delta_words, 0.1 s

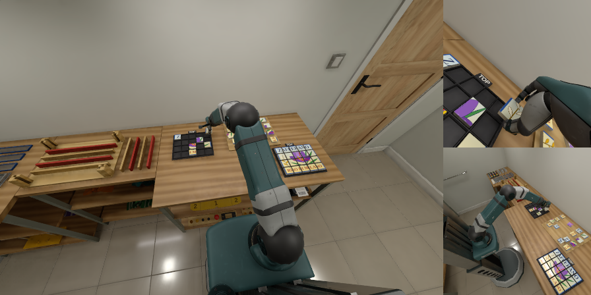R -86 716 733, -10 99 5, -21 -7 98, 25, tips 15 19 124, 16 74 125, 7 44 63. Base. Head -8 51. Camera 796, 0 78 63, 100 0 0

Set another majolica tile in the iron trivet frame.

R left 65 down 2 near 19 tipaway 1 ccw 3 tipleft 2 close 14t501510498i501490498m500500501 B500500500 E500500
